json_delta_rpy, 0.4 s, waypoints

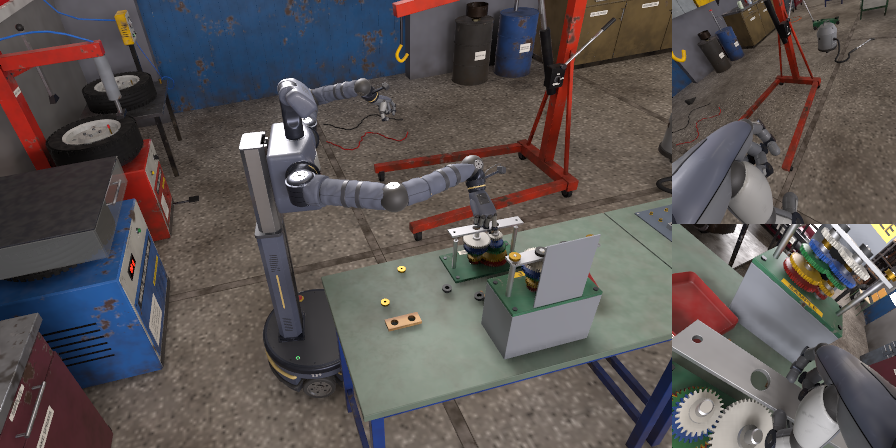R 681 -340 201, -1 0 -100, 19 -98 0, 22, tips 17 22 107, 17 72 107, 6 45 62, -10 43 56, -22 41 51. L 463 419 291, 28 -20 -94, -57 -82 1, 30, tips 16 -16 107, 16 -78 108, 6 -43 74, -10 -40 66, -22 -39 59. Base. Camera 204 -1607 1230, -2 80 -60, 99 -4 -9

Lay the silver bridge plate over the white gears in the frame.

{"right": {"position": {"x": 26.8, "y": 11.7, "z": -5.1}, "rotation": {"roll": -0.2, "pitch": -0.5, "yaw": 0.0}, "grip": 0.07, "thumb": {"thumb_x": 1.2, "thumb_y": 19.0, "thumb_z": -7.3}, "index": {"index_x": 3.0, "index_y": -17.8, "index_z": -7.7}, "middle": {"middle_x": 0.0, "middle_y": -0.5, "middle_z": 0.3}, "ring": {"ring_x": -0.1, "ring_y": 0.3, "ring_z": -0.3}, "little": {"little_x": 0.5, "little_y": -0.4, "little_z": 0.1}}, "left": {"position": {"x": -0.4, "y": 0.1, "z": 0.1}, "rotation": {"roll": -0.1, "pitch": 0.0, "yaw": 0.0}, "thumb": {"thumb_x": -0.2, "thumb_y": 0.4, "thumb_z": -0.2}, "index": {"index_x": 0.2, "index_y": -0.8, "index_z": 0.0}, "middle": {"middle_x": 0.0, "middle_y": 0.0, "middle_z": 0.1}, "ring": {"ring_x": 0.0, "ring_y": 0.0, "ring_z": 0.2}, "little": {"little_x": 0.2, "little_y": 0.0, "little_z": 0.0}}}
